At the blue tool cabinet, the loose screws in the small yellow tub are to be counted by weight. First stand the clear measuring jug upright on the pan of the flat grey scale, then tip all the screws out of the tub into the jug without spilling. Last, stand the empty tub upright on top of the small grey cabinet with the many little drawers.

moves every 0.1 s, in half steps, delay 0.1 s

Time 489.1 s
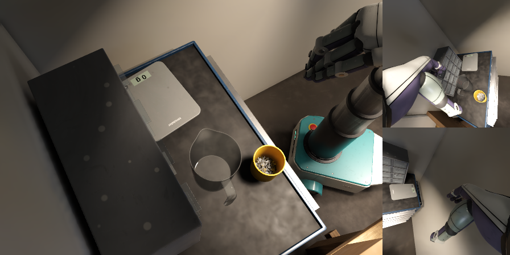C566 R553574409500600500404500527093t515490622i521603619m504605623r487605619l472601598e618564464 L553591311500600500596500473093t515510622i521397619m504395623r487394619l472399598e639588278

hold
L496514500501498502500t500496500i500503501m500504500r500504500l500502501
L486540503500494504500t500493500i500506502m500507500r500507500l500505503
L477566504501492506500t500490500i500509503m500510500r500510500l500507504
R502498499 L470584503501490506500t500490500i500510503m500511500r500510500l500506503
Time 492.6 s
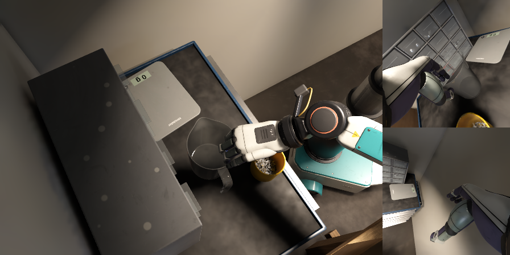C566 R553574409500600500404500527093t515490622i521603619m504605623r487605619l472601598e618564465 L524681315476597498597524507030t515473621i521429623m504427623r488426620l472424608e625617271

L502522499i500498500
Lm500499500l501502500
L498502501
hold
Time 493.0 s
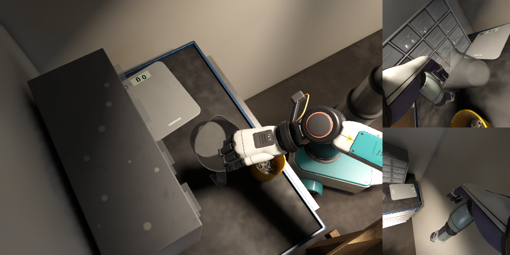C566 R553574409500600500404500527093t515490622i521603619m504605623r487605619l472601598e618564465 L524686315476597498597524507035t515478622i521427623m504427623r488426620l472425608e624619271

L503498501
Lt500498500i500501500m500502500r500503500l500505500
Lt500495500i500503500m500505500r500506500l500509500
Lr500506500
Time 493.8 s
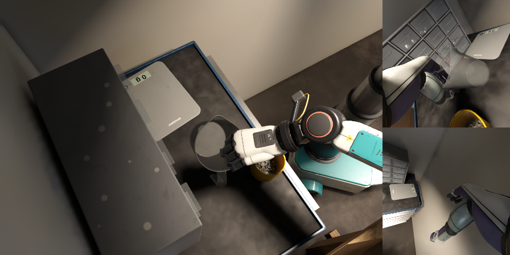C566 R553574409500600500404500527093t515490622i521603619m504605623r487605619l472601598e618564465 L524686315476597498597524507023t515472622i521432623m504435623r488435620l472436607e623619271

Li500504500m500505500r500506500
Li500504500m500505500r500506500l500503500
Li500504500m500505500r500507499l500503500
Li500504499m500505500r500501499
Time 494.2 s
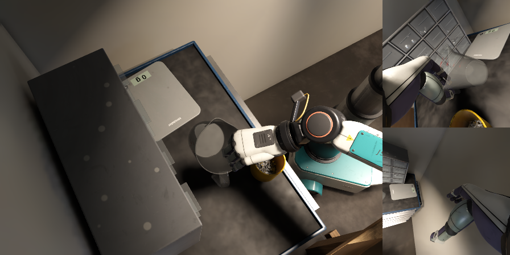C566 R553574409500600500404500527093t515490622i521603619m504605623r487605619l472601598e618564465 L524686315476597498597524507020t515474622i521437623m504441623r488442620l472440607e623619271

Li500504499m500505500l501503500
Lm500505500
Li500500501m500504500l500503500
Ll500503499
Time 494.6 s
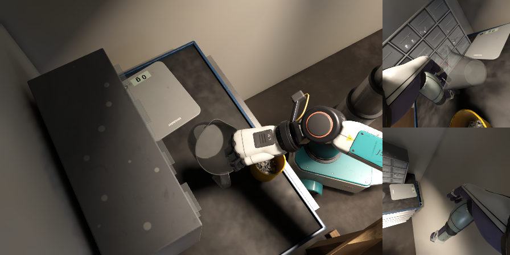C566 R553574409500600500404500527093t515490622i521603619m504605623r487605619l472601598e618564465 L524686315476597498597524507014t515474622i521441622m504447623r488443619l473443607e623619271

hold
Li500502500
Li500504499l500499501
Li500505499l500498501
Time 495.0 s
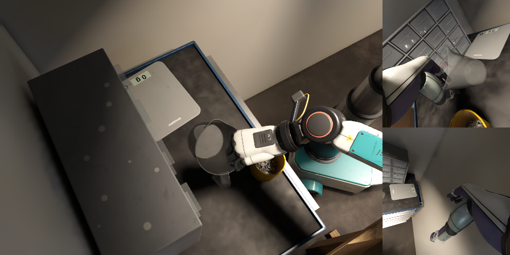C566 R553574409500600500404500527093t515490622i521603619m504605623r487605619l472601598e618564465 L524686315476597498597524507013t515473622i521441622m504449623r488442619l472446607e623619271

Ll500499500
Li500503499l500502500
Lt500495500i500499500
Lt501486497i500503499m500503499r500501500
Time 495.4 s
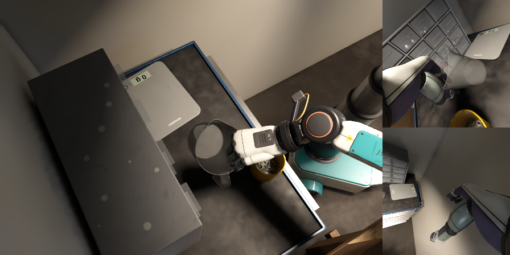C566 R553574409500600500404500527093t515490622i521603619m504605623r487605619l472601598e618564465 L524686315476597498597524507010t515473622i521446621m504449623r488442619l472446607e623619271

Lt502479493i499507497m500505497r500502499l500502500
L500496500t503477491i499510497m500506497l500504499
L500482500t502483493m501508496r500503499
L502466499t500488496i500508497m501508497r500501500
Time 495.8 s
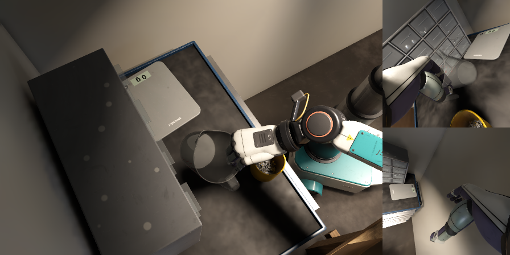C566 R553574409500600500404500527093t515490622i521603619m504605623r487605619l472601598e618564465 L524685315476597498597524507000t516463620i520448620m504450622r487444618l472449606e623619271

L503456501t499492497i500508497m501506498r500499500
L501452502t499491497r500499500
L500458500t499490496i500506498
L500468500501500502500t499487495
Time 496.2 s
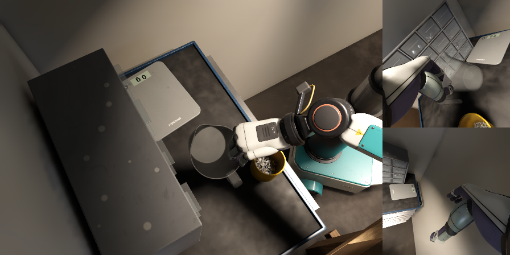C566 R553574409500600500404500527093t515490622i521603619m504605623r487605619l472601598e618564465 L525676315476597498597524507000t516464621i521450620m505451623r487444618l472451606e625616271

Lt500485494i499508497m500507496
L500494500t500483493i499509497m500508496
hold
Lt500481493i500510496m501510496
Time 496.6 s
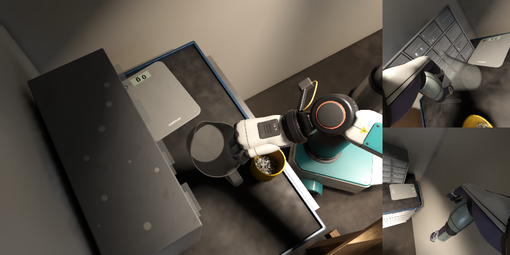C566 R553574409500600500404500527093t515490622i521603619m504605623r487605619l472601598e618564465 L524673315476597498597524507000t516464621i520450619m504451623r487444618l472451606e626615271

L498498505
L486498524495502498500
L470496544487506498500
L457496558482506496500
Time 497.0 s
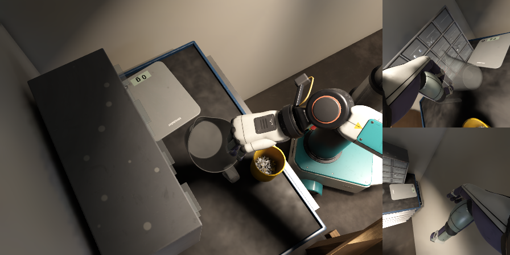C566 R554574409500600500404500527093t515490622i521603619m504605623r487605619l472601598e618564465 L522673319477597496597523505000t516465622i522451619m504452624r487444618l472451606e624618271

L451496568481506495500
L451494573481508495500
L451494573480508497500e410576564
L451494573480506497500
